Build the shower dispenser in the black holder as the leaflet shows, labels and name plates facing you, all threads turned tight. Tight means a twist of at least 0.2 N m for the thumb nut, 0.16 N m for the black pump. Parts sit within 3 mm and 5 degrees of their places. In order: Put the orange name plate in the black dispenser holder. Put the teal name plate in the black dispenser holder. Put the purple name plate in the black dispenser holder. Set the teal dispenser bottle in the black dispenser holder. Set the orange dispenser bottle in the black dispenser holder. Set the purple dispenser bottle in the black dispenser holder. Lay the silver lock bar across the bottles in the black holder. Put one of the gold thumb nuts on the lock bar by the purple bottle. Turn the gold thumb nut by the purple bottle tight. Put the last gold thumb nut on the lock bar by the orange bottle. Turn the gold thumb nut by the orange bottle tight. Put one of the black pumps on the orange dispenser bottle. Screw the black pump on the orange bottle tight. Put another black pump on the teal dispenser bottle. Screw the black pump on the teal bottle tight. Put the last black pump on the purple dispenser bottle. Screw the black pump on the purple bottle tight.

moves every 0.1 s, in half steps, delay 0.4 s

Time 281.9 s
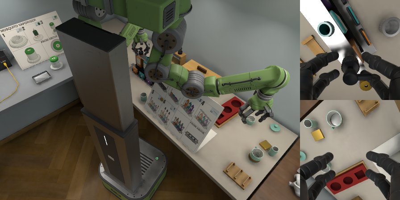C548 R615697398500600500401500489056t518464646i518536647m482536647r482464646e544660414 L482716552500600500402500479039t519527646i518473647m482473646r482527646e442676490

L498500499500390500500
L498500499500390500500
L498500499500390500500
L496500500500416500500
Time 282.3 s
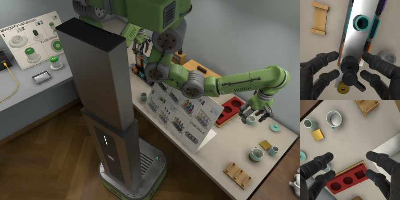C548 R615697398500600500401500489056t518464646i518536647m482536647r482464646e544660414 L482716552500600500449500414039t519527646i518473647m482473646r482527646e443678491

L496498500501458498500
hold
L498500499500500500500
hold
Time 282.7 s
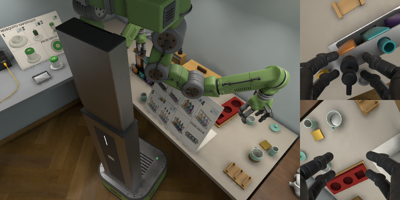C548 R615697397500600500401500489056t518464646i518536647m482536647r482464646e544660414 L482716552500600500528500404039t519527646i518473647m482473646r482527646e443680491

hold
Lt500496500i500505500m500504500r500496500
hold
Lt500496500i500505500m500504500r500496500
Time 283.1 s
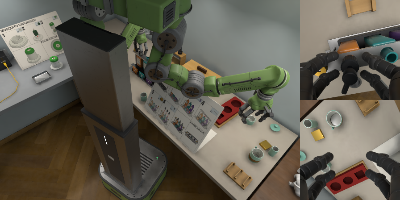C548 R615697397500600500401500489056t518464646i518536647m482536647r482464646e544660414 L482716552500600500545500411039t519527646i518473647m482473646r482527646e443681491

Lt500496500i500505500m500504500r500496500
Lt500496500i500505500m500504500r500496500
Lt500496500i500505500m500504500r500496500
Lt500496500i500505500m500504500r500496500
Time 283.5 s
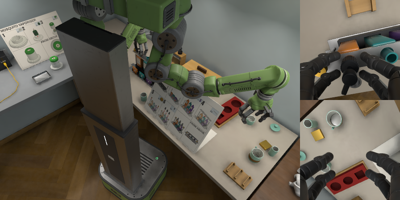C548 R615697398500600500401500489056t518464646i518536647m482536647r482464646e544660414 L482717552500600500545500411031t519524646i518476647m482476646r482524646e443681491

Lt500496500i500505500m500504500r500496500
Lt500496500i500505500m500504500r500496500
Lt500496500i500505500m500504500r500496500
Lt500496500i500505500m500504500r500496500
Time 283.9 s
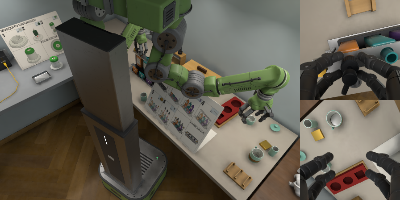C548 R615697397500600500401500489056t518464646i518536647m482536647r482464646e544660414 L482717552500600500545500411021t519519646i518482647m482480646r482520646e443681491

Lt500496500i500505500m500504500r500496500
Lt500496500i500506499m500504500r500495500
Lt500496500i500506499m500500501r500501500
Lt499501500i500507499m500499500r500501500
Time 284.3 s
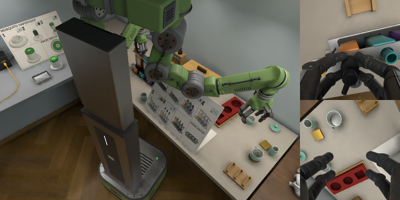C548 R615697398500600500401500489056t518464646i518536647m482536647r482464646e544660414 L482717552500600500545500411011t519514646i518487647m482485646r482516646e443681491

Lt499499500i500503499m500502499r500498499
Lt500492496i500512494m500513494r500485494
Lt500483492i500521488m500523489r500475488
Lt500479489i500528483m500529485r500470484
Lt500487494i500520490m500519491r500479491
L498496499500512500500t499489495m500518492r500481491
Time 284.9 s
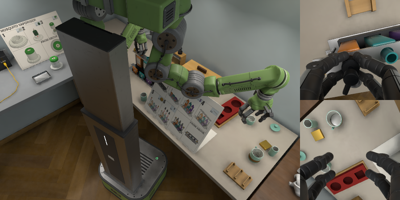C548 R615697397500600500401500489056t518464646i518536647m482536647r482464646e544660414 L482716552500600500545500411006t518512647i518491648m482486647r482515647e443681492

L498496499500532500500
L498498499500560500500
L497498497501588498500
L497498497501604498500t499488494i500521489m500520490r500479490
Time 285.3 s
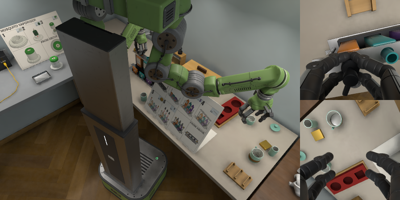C548 R615697398500600500401500489056t518464646i518536647m482536647r482464646e544660414 L482717552500600500545500411000t519507645i518493646m482490645r482511645e443681491

L498498499500610500500t499486493i500524487m500522488r500477488
L498498499500610500500t499484491i500526485m500525486r500474486
L498498499500610500500t499483491i500527484m500526485r500473485
L498498499500608500500
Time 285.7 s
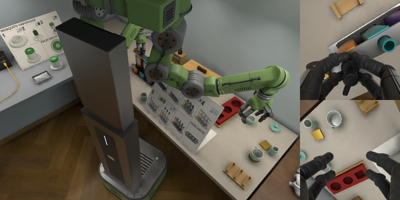C548 R615697398500600500401500489056t518464646i518536647m482536647r482464646e544660414 L482717552500600500504500400000t519508645i518492646m482490646r482511646e443680491

L498498499500610500500
L496498499500610500500
L496498499500610500500
L496498499500610500500
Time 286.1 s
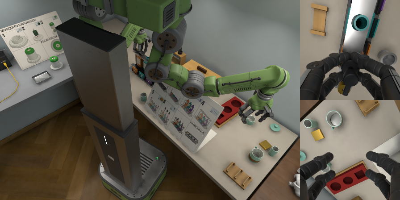C548 R615697398500600500401500489056t518464646i518536647m482536647r482464646e544660414 L482717552500600500430500428000t520507645i518493646m482491645r482511646e442678490

L498498499498608499500m500525486
L498498499498610499500
L496498499501610498500
L496498499501610498500
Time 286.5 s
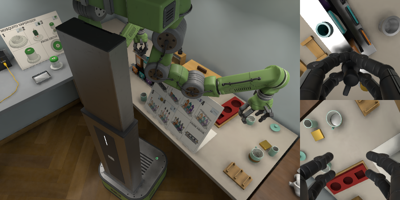C548 R615697398500600500401500489056t518464646i518536647m482536647r482464646e544660414 L482717552500600500400500502000t520505645i518493646m482491645r482511646e442675490

L498498499500608500500
L498498499500610500500
L498498499500610500500
L498498499500610500500
